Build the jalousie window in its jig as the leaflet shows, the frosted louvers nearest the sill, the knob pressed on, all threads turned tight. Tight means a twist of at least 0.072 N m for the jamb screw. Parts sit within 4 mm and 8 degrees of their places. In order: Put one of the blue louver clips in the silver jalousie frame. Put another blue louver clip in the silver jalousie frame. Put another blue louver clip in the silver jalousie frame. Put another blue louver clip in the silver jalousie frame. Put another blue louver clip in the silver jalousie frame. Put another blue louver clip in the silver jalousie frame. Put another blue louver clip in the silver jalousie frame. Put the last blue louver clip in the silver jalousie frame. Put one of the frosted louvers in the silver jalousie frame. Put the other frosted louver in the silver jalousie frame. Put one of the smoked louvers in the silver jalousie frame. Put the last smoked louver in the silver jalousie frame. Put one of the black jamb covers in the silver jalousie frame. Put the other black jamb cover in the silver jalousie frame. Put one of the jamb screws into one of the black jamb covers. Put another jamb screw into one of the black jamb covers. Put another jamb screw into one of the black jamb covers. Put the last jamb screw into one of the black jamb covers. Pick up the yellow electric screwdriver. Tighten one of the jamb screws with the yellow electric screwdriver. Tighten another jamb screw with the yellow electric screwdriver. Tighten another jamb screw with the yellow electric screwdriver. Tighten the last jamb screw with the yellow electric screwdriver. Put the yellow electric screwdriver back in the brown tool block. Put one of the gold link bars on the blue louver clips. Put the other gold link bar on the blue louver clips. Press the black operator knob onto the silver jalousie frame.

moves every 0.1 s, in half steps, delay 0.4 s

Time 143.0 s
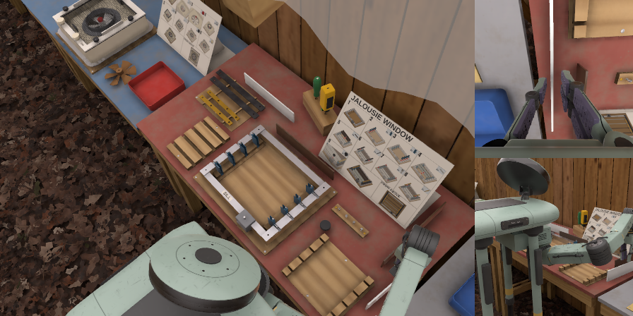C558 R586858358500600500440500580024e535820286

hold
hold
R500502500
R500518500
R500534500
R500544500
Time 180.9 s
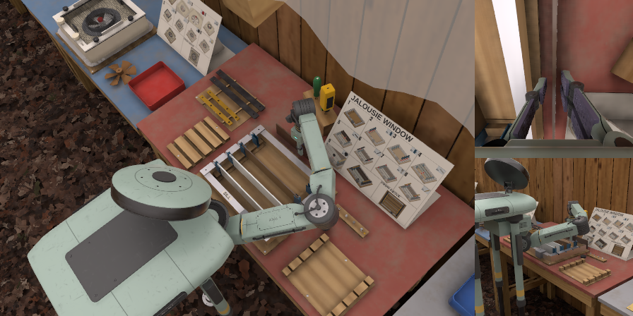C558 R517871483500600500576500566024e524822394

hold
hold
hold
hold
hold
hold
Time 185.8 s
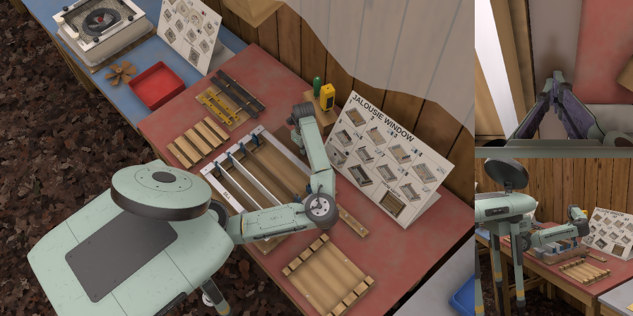C558 R516878486500600500577500564000e525825396

R466506540
R466506540
R466506540
R468506540
R469506535
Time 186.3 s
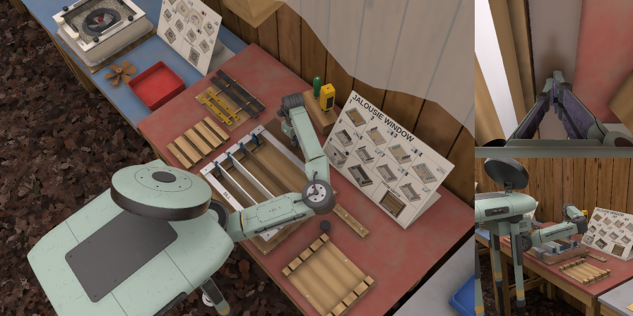C558 R508878497500600500577500564000e523825407

R475506531
R485506519
hold
hold
hold
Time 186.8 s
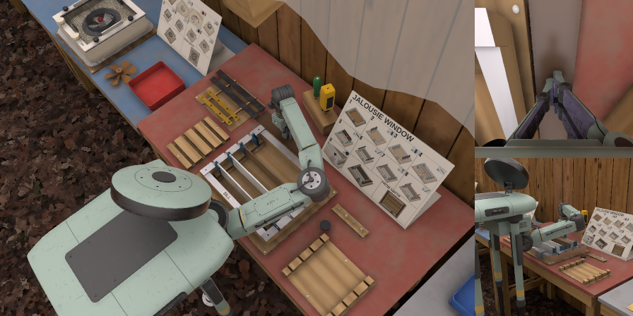C558 R499878507500600500577500564000e520824420

R505506505500504500500
R514506514500510500500
R521506519500514500500
R524506520500516500500
R526506520500516500500
R525506518500516500500
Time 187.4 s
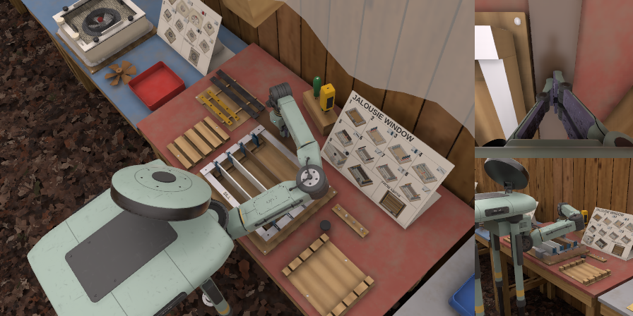C558 R499878508500600500577500563000e520824421

R523506518500516500500
R521508519500514500500
R516508514502510500500
R509508507502506498500
hold
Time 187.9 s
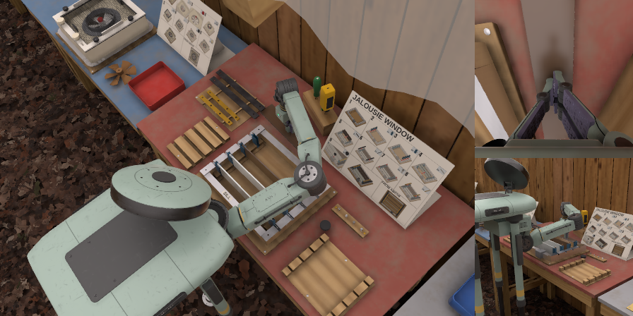C558 R505878513500600500585500552000e518824425

R502508502500500500500
hold
hold
R500498500
R500492500500500500540
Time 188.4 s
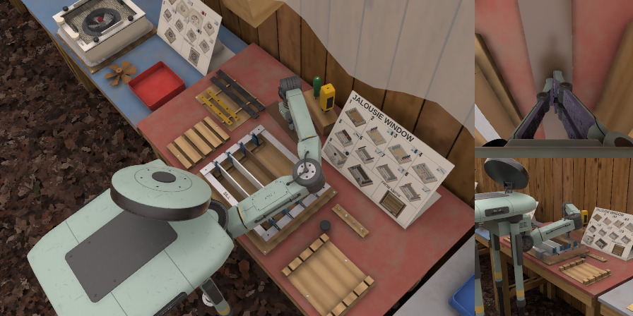C558 R508878516501600500589499545000e517824426

R500486500500494500540
R498484500500488500540
R498484500500486500540
R500488500500490500540
R500494498500494500540
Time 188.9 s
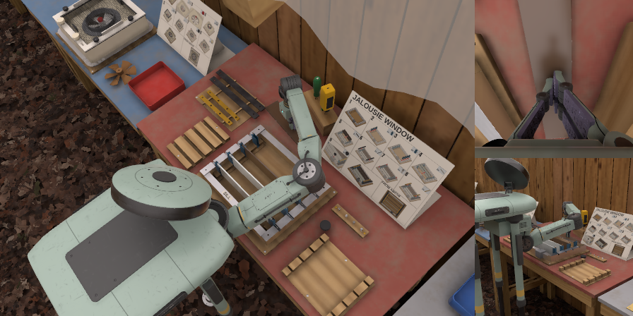C558 R508877516500600500588500547004e517824427

R500498498500498500540
R500500500500500500540
R500500500500500500532
R500502500
hold
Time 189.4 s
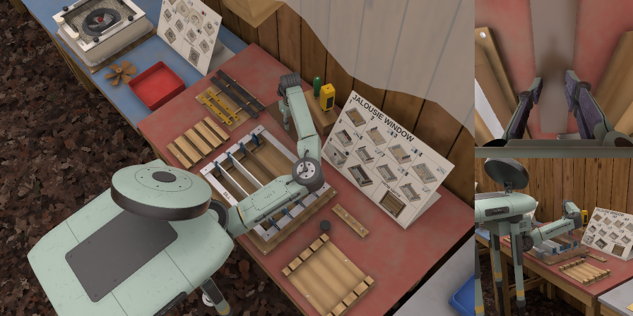C558 R508874516500600500584500554048e517823426

hold
hold
R500510502
R500520502
R500524500
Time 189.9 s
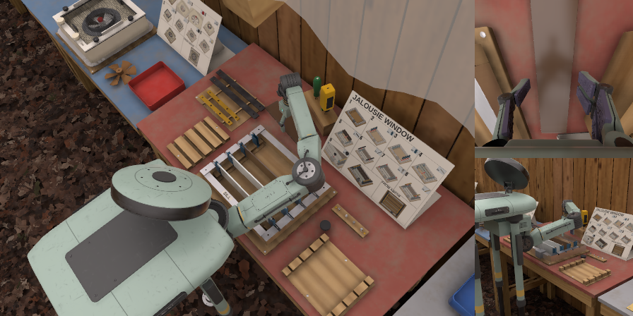C558 R508874516500600500584500554080e517823426

R500520500
R500512500
hold
hold
R500500500500500500476
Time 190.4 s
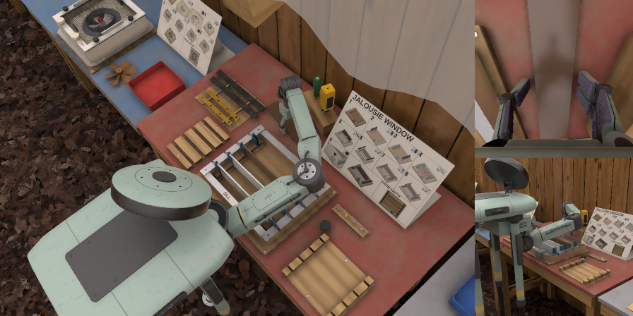C558 R508879516500600500584500554080e517825426

hold
hold
hold
hold
hold
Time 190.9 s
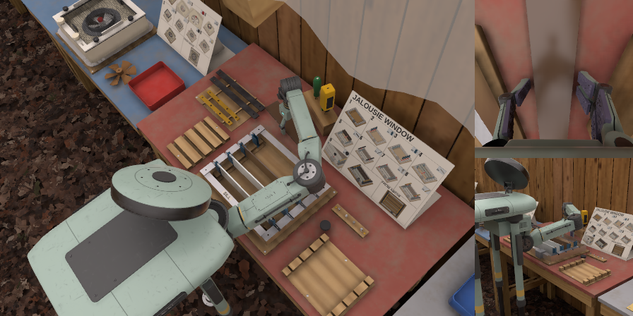C558 R508879516500600500584500554072e518825427

hold
hold
hold
hold
R505496503
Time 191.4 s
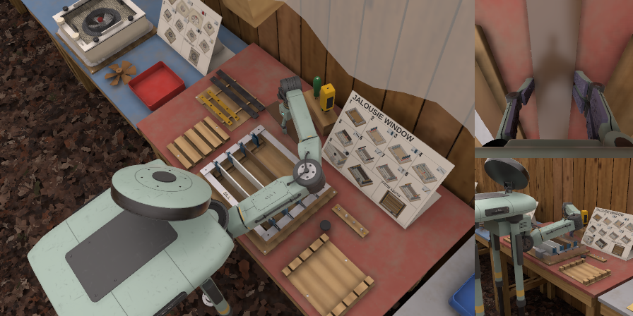C558 R508879516500600500584500554065e517825427

R507490507
R504468510
R501442508503500495500
R501414504510498488500
R504396497515498479500
R512392484520498474500
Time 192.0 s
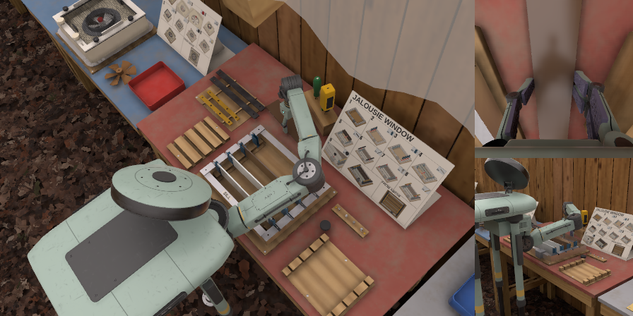C558 R509878517500600500584500554065e517825427

R518400471522496472500e506458438
R530418450524496472500e519484418
R542442432524498472500e522490399
R551468417522498472500e528514384
R555486404520498472500e529538378
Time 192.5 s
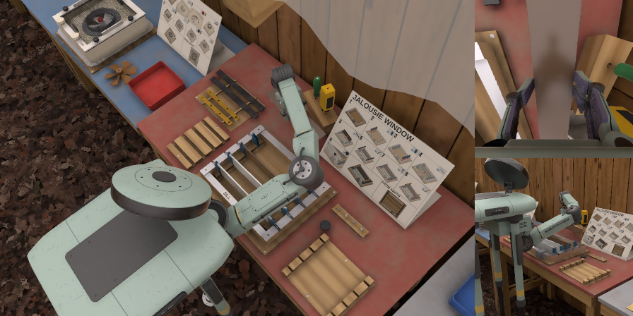C558 R511851515519597515581476554065e515810418

R557500403518498475500e520544373
R557504403517498477500e507540369
R554506408515498479500
R546506420513500482500
R536506437512500484500e479520408
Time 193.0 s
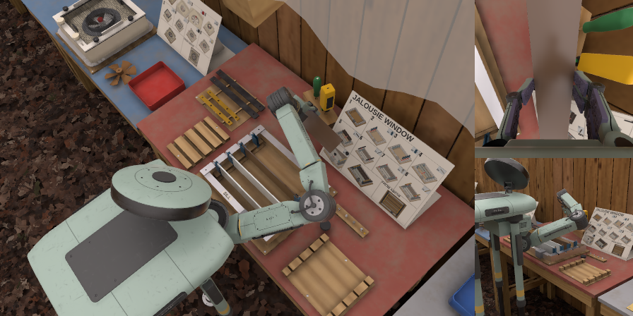C558 R522842495540585534571448548065e521813394

R523502458508500489500e479506436
R511500480
R503500493
hold
hold
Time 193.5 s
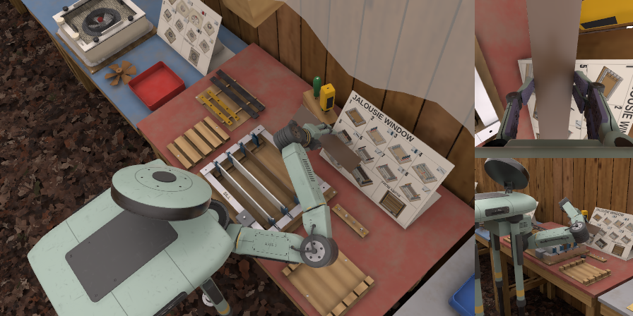C558 R535844474554572545559430540065e520823363

hold
B495498500
B487496500
B476493500
B467490500
B459487500
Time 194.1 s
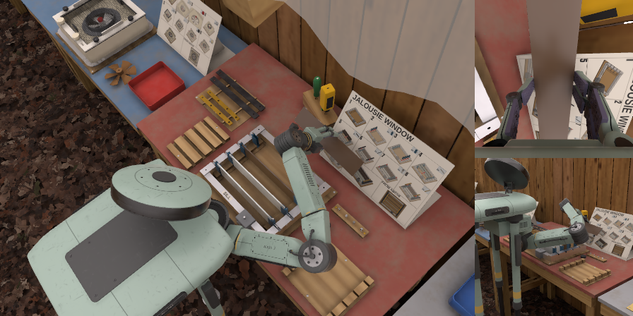C558 R535844473554571545558429540065e518823359

B452485500
B446484500
B440482500
B436480500
B435480500
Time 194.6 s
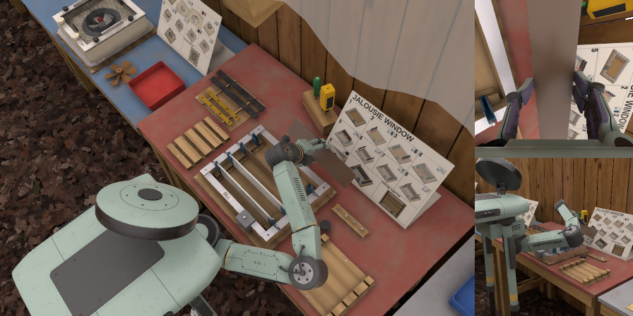C558 R526844459554571545558429540065e511823347

B435480500
R500500502 B436480499
B438481499
B440481500
B445483500
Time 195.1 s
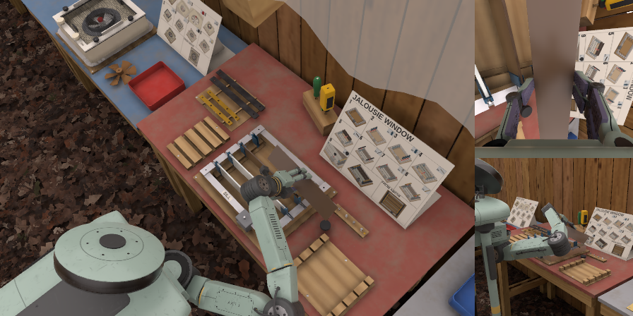C558 R507844429554571545558429540065e492823318

B451485500
B460488500
B467490500
B476493500
B485495500
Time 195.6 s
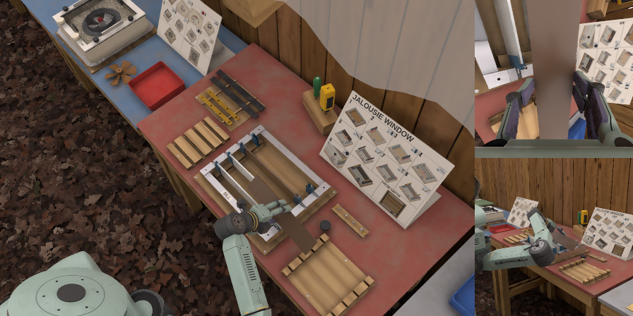C558 R489843401555571545558429540065e473823289

hold
hold
hold
hold
hold
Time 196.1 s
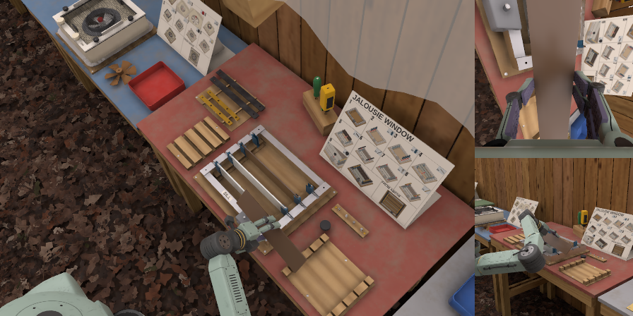C558 R481843389555571545558429540065e464823275

hold
R502500498
R511506480505500493500
R523512458512498486500
R538518435517498479500
R548524421520498472500
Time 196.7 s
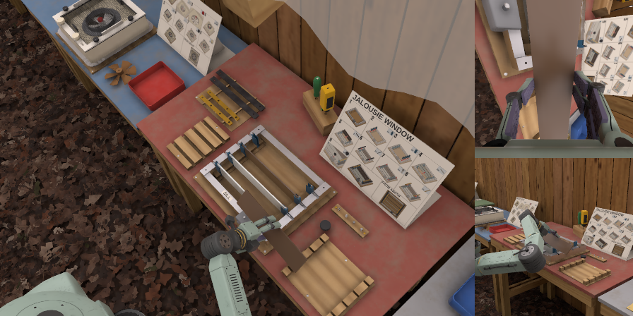C558 R481844389554571545558429540065e464823275

R549526415521498470500
R547526415521498470500
R549526413521500470500
R549528413521500470500
R546532420521500470500
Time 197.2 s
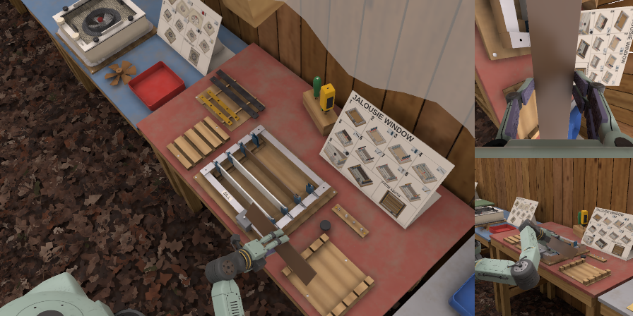C558 R489848376564556553546417532065e457836256

R541538426521500470500
R531544442520500472500
R523546458516500475500e408624519
R514542475513500482500e429612536
R507530491508500489500e451582536
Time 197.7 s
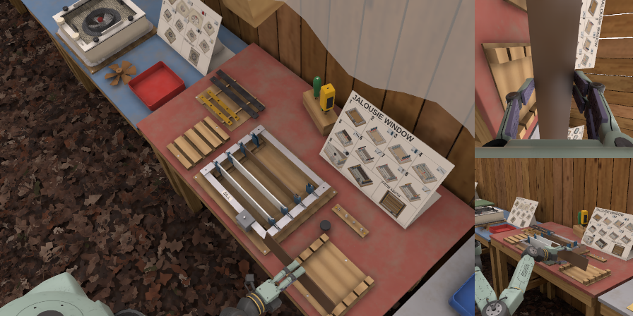C558 R503856352575522563518402512065e424876233

R502516498
hold
R500500500500500500500
hold
R500500500
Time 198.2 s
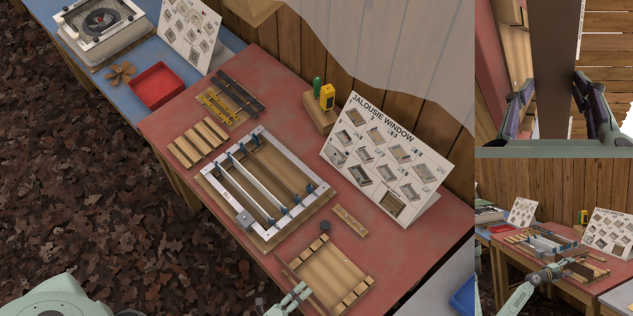C558 R507866344577500564500400500065e407899239

R500502500502500500500
R502504500e494518511
R502506500e492522513
R502506500e492518511
R500506500e492516511
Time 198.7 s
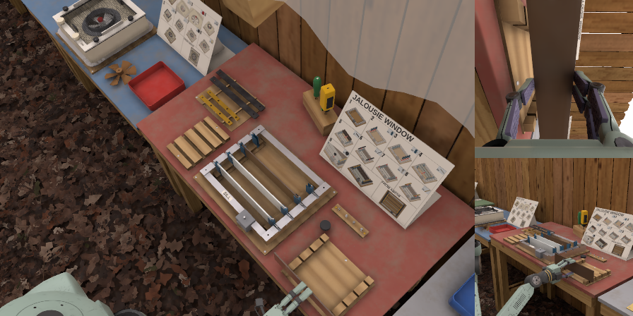C558 R507867344577500564500400500065e407899239

R500506500e493514509
R500506500e495510505
R500502500
R500500500500500500500
hold
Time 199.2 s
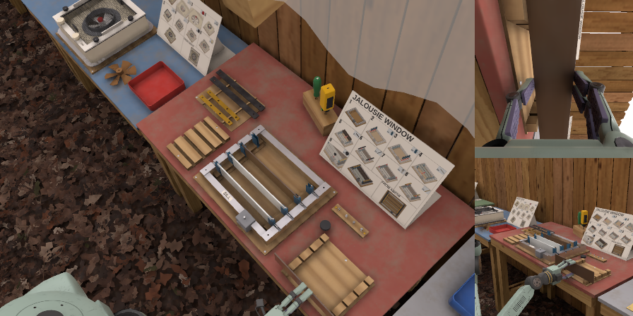C558 R508868344577500564500400500065e405903242

R500500500500500500510
R500500500500500500507
hold
hold
hold
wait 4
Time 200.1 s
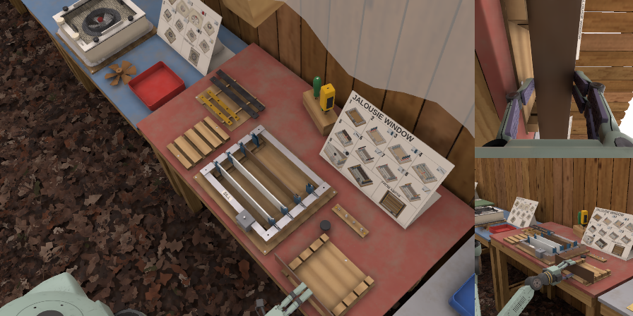C558 R508869344577499564500400500066e405905243

hold
Re497510509
Re492528524
Re488540536
Re487544543
Re488544549
Re488546553
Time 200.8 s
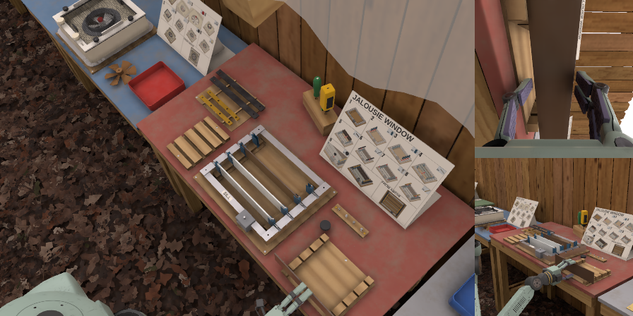C558 R508869344577499564500400500072e404907245

Re489546558
Re490544562
R495500497e485538557
R481502485e471524533
R474496478498500502500e474512512
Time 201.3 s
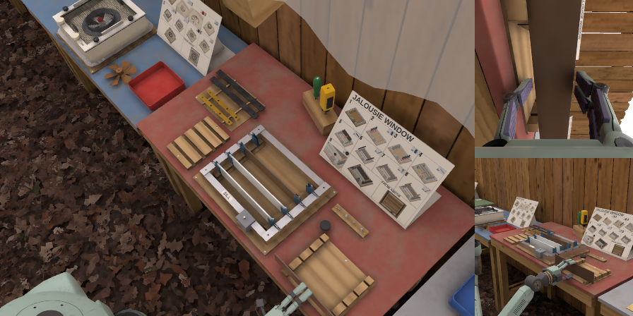C558 R508869344577499564500400499072e401919258

R481484483491500510500e513492490
R493474495485500519500
R500464500478500526500
R500456500476500528500
R500452502477500530500
